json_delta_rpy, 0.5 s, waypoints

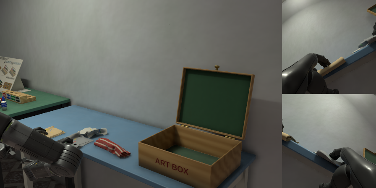R 481 -100 -25, 87 18 -46, 47 0 88, 67, tips 15 7 124, 23 88 125, 6 90 125, -10 40 66, -22 39 60. L 475 110 -24, 87 -17 -46, -47 0 -88, 67, tips 15 -7 124, 23 -89 126, 6 -89 125, -10 -41 66, -22 -39 59. Base. Camera -337 -1273 615, 74 62 -25, 64 -77 -1

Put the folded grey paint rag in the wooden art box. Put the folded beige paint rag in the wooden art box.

{"right": {"position": {"x": -16.1, "y": -0.1, "z": -0.9}, "rotation": {"roll": 0.0, "pitch": 0.3, "yaw": 0.0}, "grip": 0.65, "thumb": {"thumb_x": 0.1, "thumb_y": 0.1, "thumb_z": 0.0}, "index": {"index_x": 0.1, "index_y": -3.7, "index_z": 0.8}, "middle": {"middle_x": 0.0, "middle_y": -5.0, "middle_z": 0.0}, "ring": {"ring_x": 0.0, "ring_y": 0.1, "ring_z": -0.1}, "little": {"little_x": 0.5, "little_y": 0.6, "little_z": -0.5}}, "left": {"position": {"x": -10.1, "y": -0.1, "z": -1.5}, "rotation": {"roll": -0.3, "pitch": 0.4, "yaw": 0.0}, "grip": 0.66, "thumb": {"thumb_x": 0.1, "thumb_y": 0.1, "thumb_z": 0.0}, "index": {"index_x": 0.0, "index_y": 3.0, "index_z": 0.0}, "middle": {"middle_x": -0.9, "middle_y": 5.9, "middle_z": 0.0}, "ring": {"ring_x": 0.0, "ring_y": -0.1, "ring_z": -0.4}, "little": {"little_x": 0.1, "little_y": 0.0, "little_z": 0.1}}, "base": {"forward": 0.1, "left": 0.2, "turn_left": 0.0}}
